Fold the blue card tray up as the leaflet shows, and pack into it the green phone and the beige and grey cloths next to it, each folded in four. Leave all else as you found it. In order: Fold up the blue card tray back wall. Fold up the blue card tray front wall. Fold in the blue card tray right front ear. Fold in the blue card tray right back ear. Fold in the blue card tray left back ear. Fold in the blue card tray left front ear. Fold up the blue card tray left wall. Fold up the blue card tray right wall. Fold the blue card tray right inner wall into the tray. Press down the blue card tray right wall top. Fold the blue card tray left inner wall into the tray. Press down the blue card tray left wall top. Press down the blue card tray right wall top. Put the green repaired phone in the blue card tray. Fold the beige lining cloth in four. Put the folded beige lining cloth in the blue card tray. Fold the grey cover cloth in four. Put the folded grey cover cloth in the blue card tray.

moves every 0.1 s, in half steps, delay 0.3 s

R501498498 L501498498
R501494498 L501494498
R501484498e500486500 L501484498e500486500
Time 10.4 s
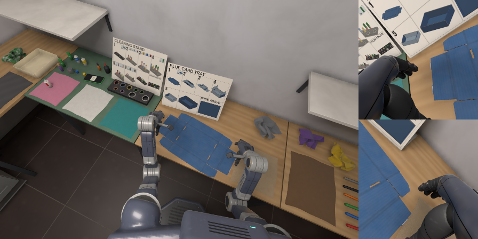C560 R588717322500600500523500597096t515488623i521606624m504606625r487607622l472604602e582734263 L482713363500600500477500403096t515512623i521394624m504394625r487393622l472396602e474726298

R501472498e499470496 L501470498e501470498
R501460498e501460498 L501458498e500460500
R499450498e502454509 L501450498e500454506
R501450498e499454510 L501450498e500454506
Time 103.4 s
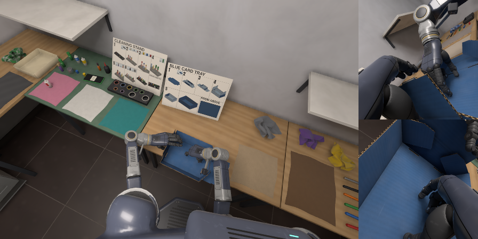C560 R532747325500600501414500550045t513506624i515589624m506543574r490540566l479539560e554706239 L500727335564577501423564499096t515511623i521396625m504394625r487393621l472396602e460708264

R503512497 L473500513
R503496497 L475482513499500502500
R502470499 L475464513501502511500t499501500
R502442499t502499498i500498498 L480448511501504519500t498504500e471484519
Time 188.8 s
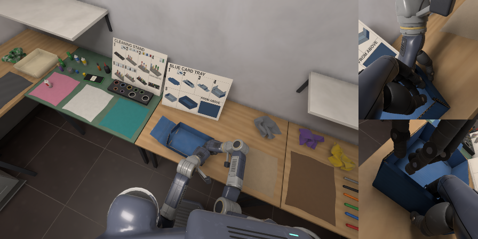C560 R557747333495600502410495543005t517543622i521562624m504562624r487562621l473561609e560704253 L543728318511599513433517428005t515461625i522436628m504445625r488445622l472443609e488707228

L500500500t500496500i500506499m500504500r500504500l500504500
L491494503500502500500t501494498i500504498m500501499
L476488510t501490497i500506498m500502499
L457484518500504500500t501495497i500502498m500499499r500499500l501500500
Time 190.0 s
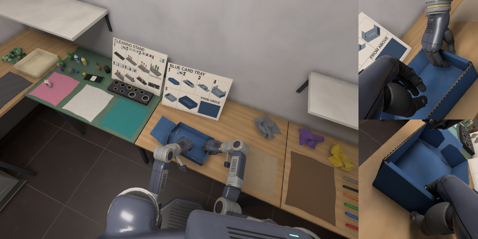C560 R557747333495600502410495543005t517543622i521563624m504562624r487562621l473561609e561704253 L517722332513598511422517440006t515464624i521443625m504443625r488442622l472440609e473711246

L421498554500516500500t500501500i500499500m500499500r500499500l500499500
L422498552501516498500
L418500550501516498500t500501500
L414504551500516500500
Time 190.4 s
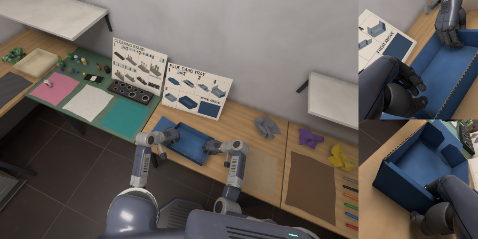C560 R557747333495600502410495543005t517543622i521562624m504562624r487562621l473561609e561704253 L501722343515598510416518448007t515464624i521442625m504442625r488442622l472440609e459709257

L414508551500516500500t500501500i500499500l500499500
L417512552501514498500
L424514550501514498500
L436522545502514501500
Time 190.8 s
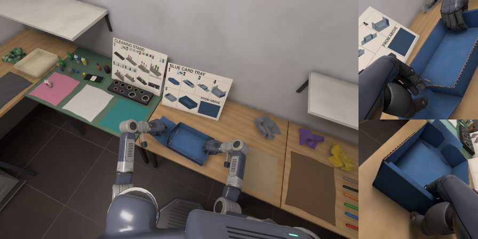C560 R557747333495600502410495543005t517542622i521562624m504562624r487562621l473561609e561704253 L482722354517598508411519460009t515465624i521441625m504441625r488441622l472439609e446702270

L447532538502512501500
L460550530500508500500
L472562525499504502500
L485556516501502502500e501482525
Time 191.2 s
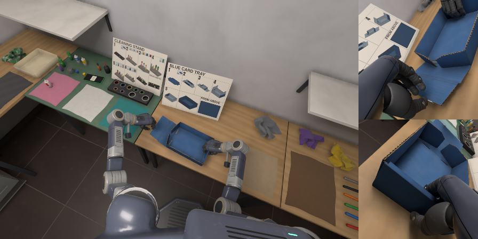C560 R557747333495600502410495543005t517542622i521562624m504562624r487562621l473561609e561704253 L465727365519598506407520470010t515466624i521441625m504441625r488441622l472438610e438693282

L491542508502502501500e501488517
L495522503
hold
hold
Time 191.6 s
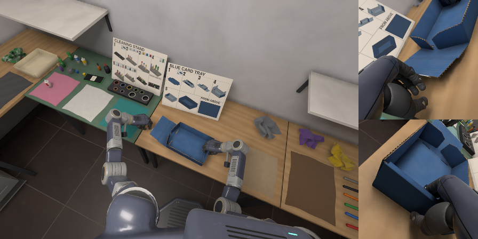C560 R557747333495600502410495543005t517542622i521562624m504562624r487562621l473561609e561704253 L459739370520598506406521474010t515466624i521441625m504441625r488441622l472438610e438687290

L502500499499500502500
hold
L507500496
L512502493
